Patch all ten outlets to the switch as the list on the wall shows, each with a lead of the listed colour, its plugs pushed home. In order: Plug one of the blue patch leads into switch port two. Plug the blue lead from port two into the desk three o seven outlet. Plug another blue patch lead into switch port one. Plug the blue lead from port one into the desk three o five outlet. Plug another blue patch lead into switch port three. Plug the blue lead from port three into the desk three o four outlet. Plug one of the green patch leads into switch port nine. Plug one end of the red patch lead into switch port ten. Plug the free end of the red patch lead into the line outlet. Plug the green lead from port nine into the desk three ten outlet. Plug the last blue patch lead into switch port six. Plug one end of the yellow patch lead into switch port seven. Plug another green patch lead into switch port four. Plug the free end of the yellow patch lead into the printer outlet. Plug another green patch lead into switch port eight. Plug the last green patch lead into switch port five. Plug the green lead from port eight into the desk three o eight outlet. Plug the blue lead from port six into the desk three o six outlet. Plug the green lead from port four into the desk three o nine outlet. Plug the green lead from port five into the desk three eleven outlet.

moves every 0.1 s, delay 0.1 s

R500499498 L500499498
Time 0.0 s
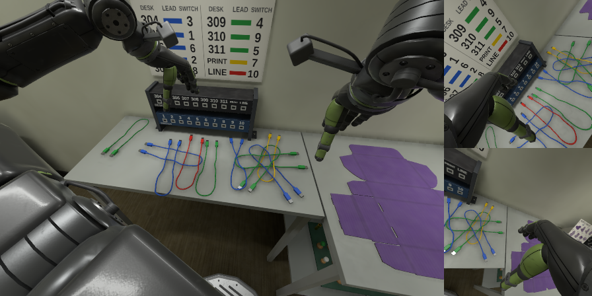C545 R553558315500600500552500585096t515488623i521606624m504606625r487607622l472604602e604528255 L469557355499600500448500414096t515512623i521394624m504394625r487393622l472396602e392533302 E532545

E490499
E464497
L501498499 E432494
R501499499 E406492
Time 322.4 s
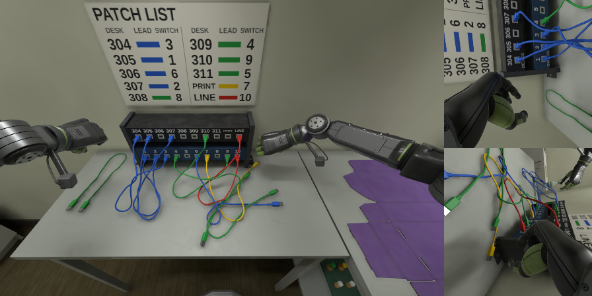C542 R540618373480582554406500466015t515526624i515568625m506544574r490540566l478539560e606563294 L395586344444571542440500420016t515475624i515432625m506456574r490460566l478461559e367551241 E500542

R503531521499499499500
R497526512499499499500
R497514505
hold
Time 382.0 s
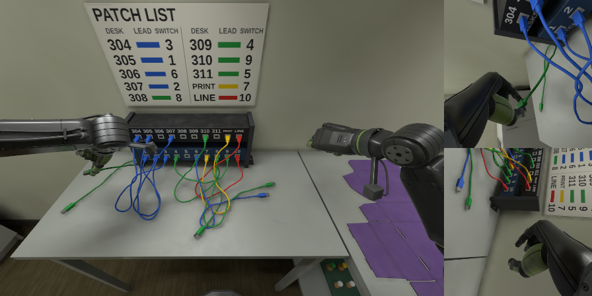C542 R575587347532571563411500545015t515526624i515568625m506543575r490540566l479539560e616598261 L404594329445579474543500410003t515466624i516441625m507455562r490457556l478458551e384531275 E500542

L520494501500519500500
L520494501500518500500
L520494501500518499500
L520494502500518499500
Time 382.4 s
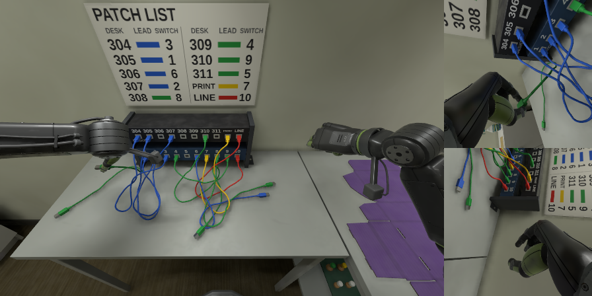C542 R575587347532571563411500545015t515526624i515568625m506543575r490540566l479539560e616598261 L413592331440579490516500401003t515466624i516441625m507455562r490457556l478458551e383530274 E500542

L519494501500518499500
L519494501500518499500
L519495501500518499500e498497494
L519496501500519500500
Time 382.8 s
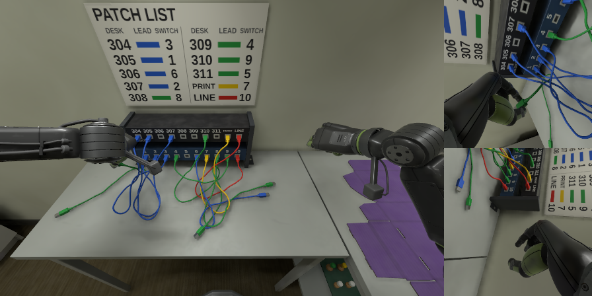C542 R575587347532571563411500545015t515526624i515568625m506543575r490540566l479539560e616597261 L423589334440580509484500401003t515466624i516441625m507455562r490457556l478458551e382529272 E500542

L519496501500519500500
L519497501499518499500
L518497502499518499500
L518496501500518499500
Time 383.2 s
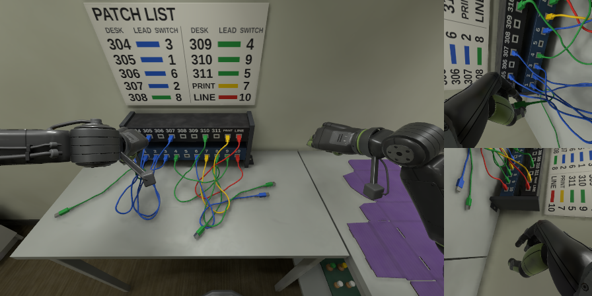C542 R575587347532571563411500545015t515526624i515568625m506543575r490540566l479539560e616597261 L431588336445580525457499410003t514466624i516441625m507455562r490457556l478458551e380530270 E500542

L518496501500518499500
L519496501500518500500e497499496
L519496501500519500500t501492498i501508498e498499496
L518496502500519499500t501493498i501507498e497501495
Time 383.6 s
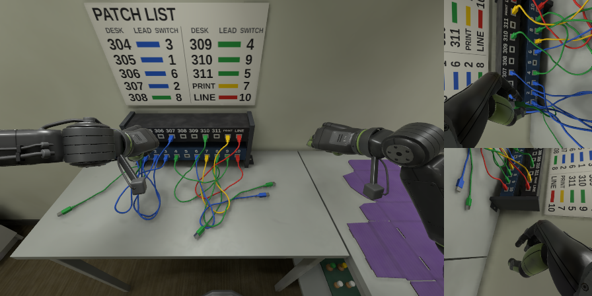C542 R575587347532571563411500545015t515526624i515568625m506543575r490540566l479539560e616598261 L439587337453580538436499423003t514466624i516441625m507455562r490457556l478458551e379530268 E500542

L518496502500518499500i501508498
L518496502500518499500t501491497i501510496
L518497502500518499500t502489497i502512496
L517497502500518499500t502487496i502514495
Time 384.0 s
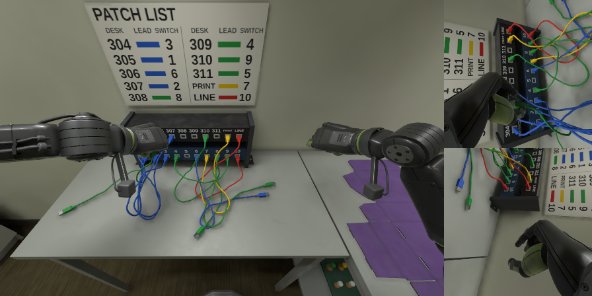C542 R575587347532571563411500545015t515526624i515568625m506543575r490540566l479539560e616598261 L448586339466580549417499444003t514466624i516442625m507455562r490457556l478458551e379531267 E500542

L517496502499519499500t503485495i503515494
L517497503499518500500t503483494i502516493
L517500504500518500500
L517507507500519499500i502516494
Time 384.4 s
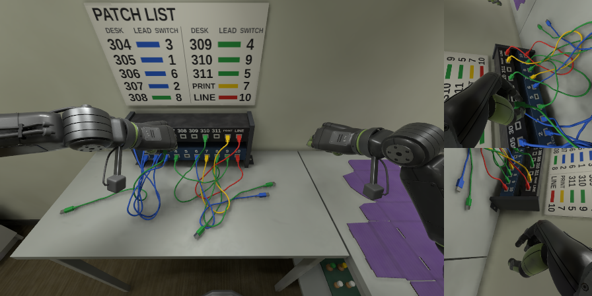C542 R575587347532571563411500545015t515526624i515568625m506543575r490540566l479539560e616598261 L456585342481581556405499469002t514465624i516442624m507455562r490457556l478458551e380530269 E500542

L515512510500517499500e504509513
L509518512500513500500
L504523513500508500500
L501525512500505500500
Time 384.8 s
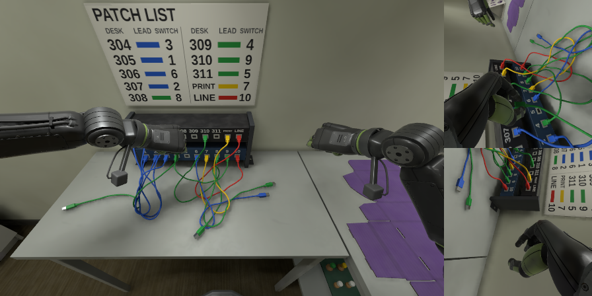C542 R575587347532571563411500545015t515526624i515568625m506543575r490540566l479539560e616598261 L461593347493581558401499488002t514465624i516442625m507455562r490457556l478458551e382534275 E500542

L500524511501503500500t503490497i502511496
L499524511501503499500t502494499i501507498
L499524511500503499500
L499524512500503500500
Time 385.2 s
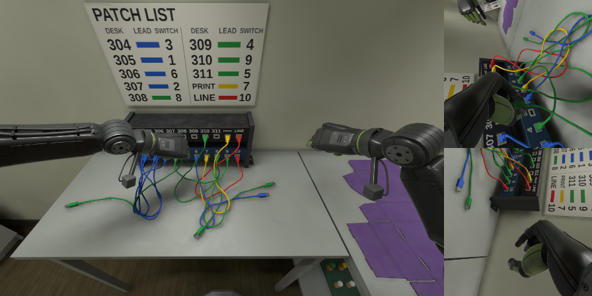C542 R575587347532571563411500545015t515526624i515568625m506543575r490540566l479539560e616598261 L461605353496581559400500493003t514466624i516441625m507455562r490457556l478458551e384540280 E500542

L500524512500503500500e508510512
L500525512500502500500
L499522511501502500500
L499513506
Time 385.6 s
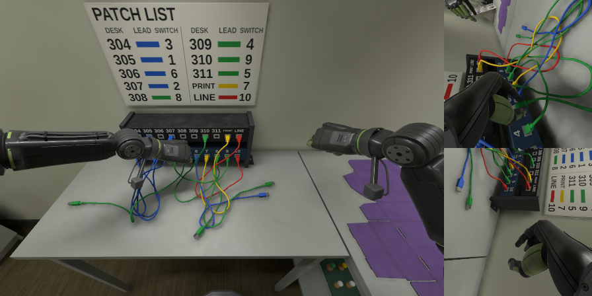C542 R575587347532571563411500545015t515526624i515568625m506543575r490540566l479539560e616598261 L461616359498581559400499497003t514466624i516441625m507455562r490457556l478458551e387545285 E500542

hold
L500499499
hold
hold
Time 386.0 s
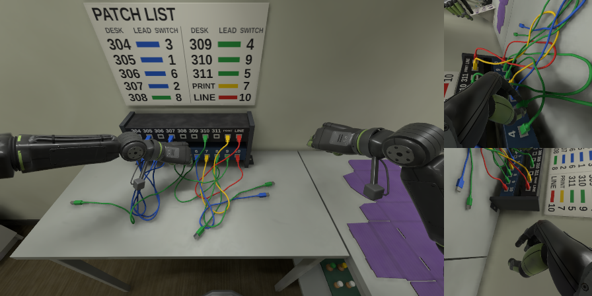C542 R575587347532571563411500545015t515526624i515568625m506543575r490540566l479539560e616598261 L461617359498581559400499498003t514466624i516441625m507455562r490457556l478458551e388546285 E500542

hold
hold
hold
hold
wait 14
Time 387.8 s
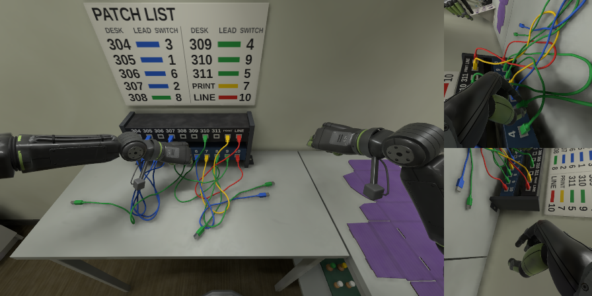C542 R575587347532571563411500545015t515526624i515568625m506543575r490540566l479539560e616598261 L461617359498581559400499497003t514466624i516441625m507455562r490457556l478458551e388546285 E500542

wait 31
Lt500493498
hold
hold
hold
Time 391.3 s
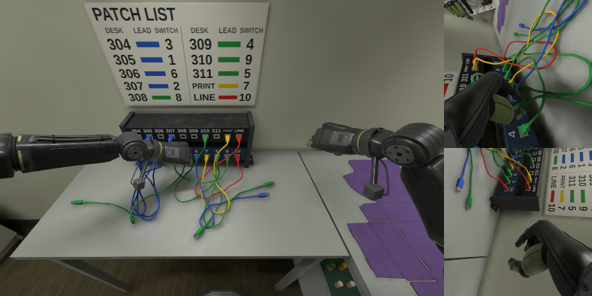C542 R575587347532571563411500545015t515526624i515568625m506543575r490540566l479539560e616598261 L461617359498581559400499497003t514466624i516441625m507455562r490457556l478458551e388546285 E500542

hold
hold
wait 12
Lt502493498
hold
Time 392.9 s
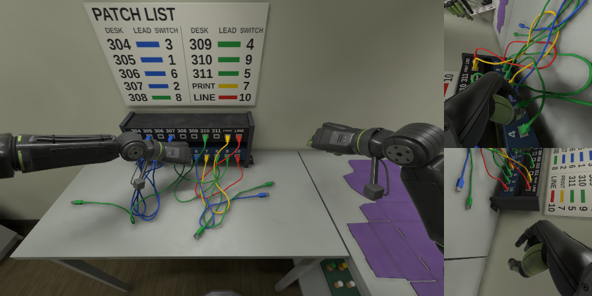C542 R575587347532571563411500545015t515526624i515568625m506543575r490540566l479539560e616598261 L461617359498581559400500497003t514466624i516441625m507455562r490457556l478458551e388546285 E500542

hold
hold
hold
hold
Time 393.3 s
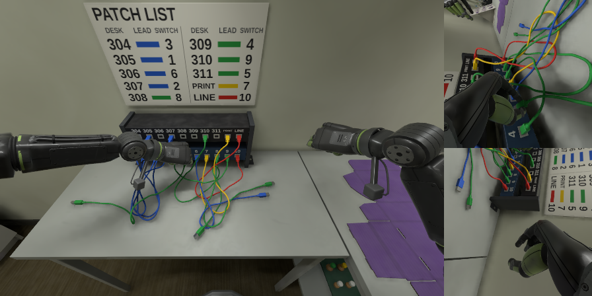C542 R575587347532571563411500545015t515526624i515568625m506543575r490540566l479539560e616598261 L461617359498581559400499497003t514466624i516441625m507455562r490457556l478458551e388546285 E500542

hold
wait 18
L499487498504500500500
L498475497508500500500e490497489
L498470497510500500500e488499487
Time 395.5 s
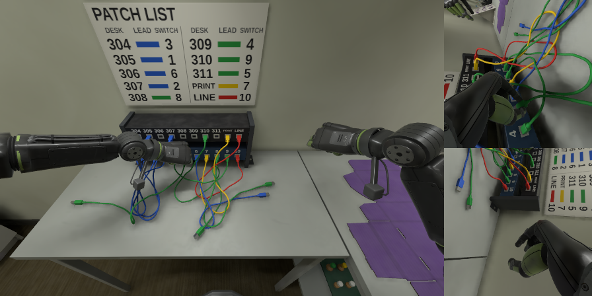C542 R575587347532571563411500545015t515526624i515568625m506543575r490540566l479539560e616598260 L460613359498578562400499497003t514466624i516441625m507455562r490457556l478458551e386545283 E500542

L498474499509500500500e492497490
L499482505506500500500e499494497
L500493510e504496504
L500497510
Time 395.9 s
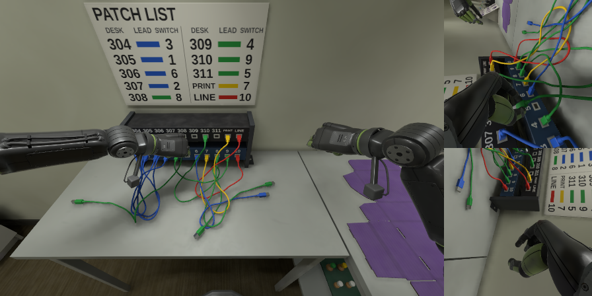C542 R575587347532571563411500545015t515526624i515568625m506543575r490540566l479539560e616597261 L460604361497571570400499497003t514466624i516441625m507455562r490457556l478458551e385543281 E500542

L500498506
L500494501
L500490499
L499490499
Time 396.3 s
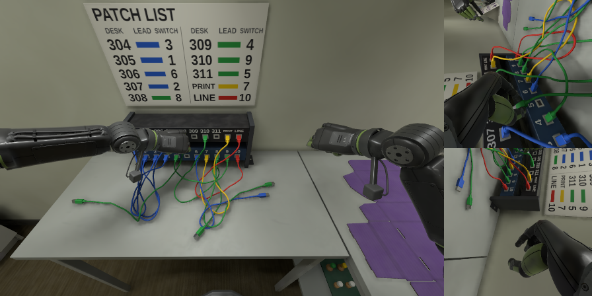C542 R575587347532571563411500545015t515526624i515568625m506543575r490540566l479539560e616598260 L460602363498571570400499497003t515466624i516441625m507455562r490457556l478458551e385543282 E500542

L499491500
L500490502
L500489504
L500492502
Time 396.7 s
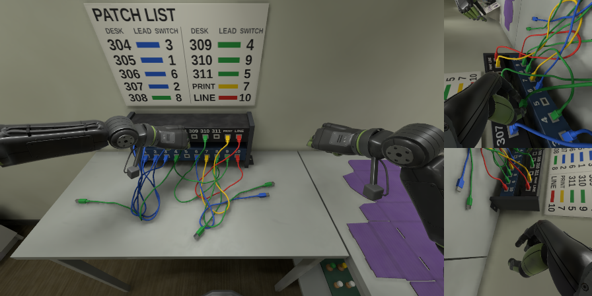C542 R575587347532571563411500545015t515526624i515568625m506543575r490540566l479539560e616598260 L460599364498571570400499497001t515465624i516443625m507455562r490457556l478458551e385541281 E500542

L500497498t501495499i501504499
L500503489t501494498i501504498
L499506484t499501501i499498502m500501512r500502510l501503509
L499503490t499500501i499498502
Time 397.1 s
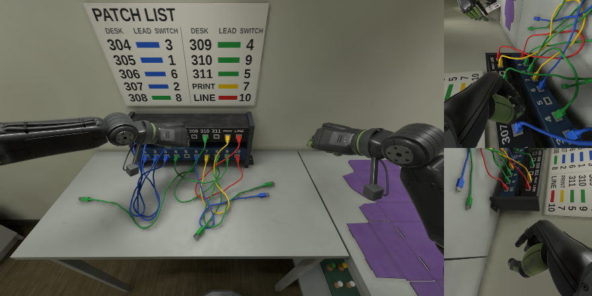C542 R575587347532571563411500545015t515526624i515568625m506543575r490540566l479539560e616598260 L460599362498571570400499497000t516459623i517448623m507455563r490458556l478458551e384542280 E500542

Lt499500502
Lt500498501i500503501
L500499499t500497500i500504500
Lt501495498i501506498
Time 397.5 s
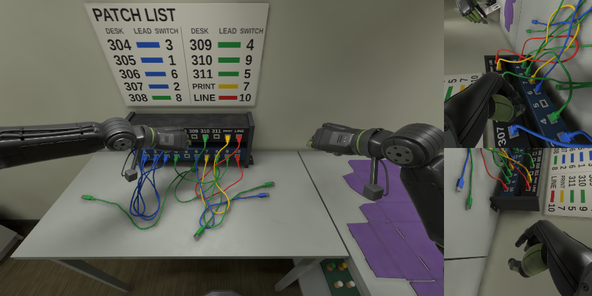C542 R575587347532571563411500545015t515526624i515568625m506543575r490540566l479539560e616598261 L460599361498571570400499497000t515460625i516446626m507456574r490459566l479461560e384542280 E500542

Lt501487496i502513495m500500497r500500497l500500498
L499491496500499500500r500500498
L499473490501497500500t501497498i501503498m500501498
L495462485501493500500t500511500i499490500m500501501r500500501l500500501
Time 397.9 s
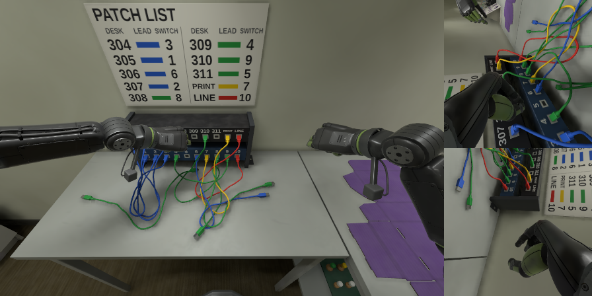C542 R575587347532571563411500545015t515526624i515568625m506543575r490540566l479539560e616598260 L460596359497571570400499496000t515458624i516448625m507456572r490459564l479461558e383540277 E500542

L483471483502488500500t500517500i498484500m500500503r500500502
L471485485502484500500
L465495487502483500500
L464499488502483501500
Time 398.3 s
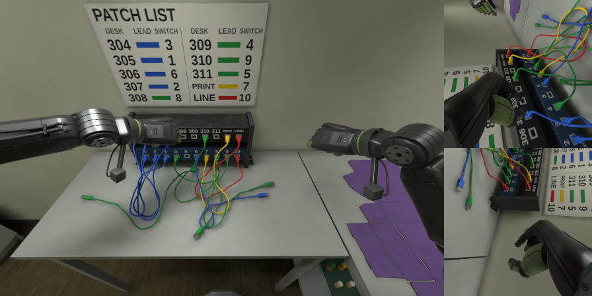C542 R575587347532571563411500545015t515526624i515568625m506543575r490540566l479539560e616598261 L448586352481569570404500474015t514474624i515433625m507456575r490460566l478461559e376541267 E500542

L464501489502482501500
L465502489502482501500e489508479
L465502488502483501500e490509479
L464503488502483501500e492508480
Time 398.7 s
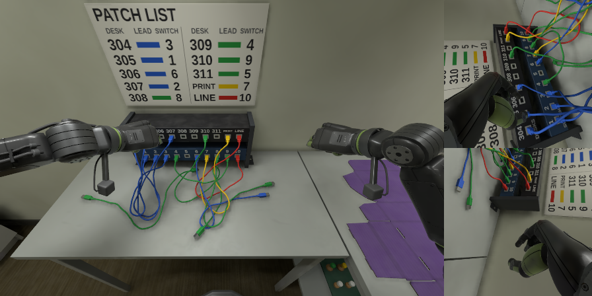C542 R575587347532571563411500545015t515526624i515568625m506543575r490540566l479539560e616598261 L433587348464567565413500451016t515475624i515432625m507456575r490459566l478461559e371546257 E500542

L464505489502483501500t500499500e493508481
L464506489502482502500
L464508489502482502500
L465513490502483502500
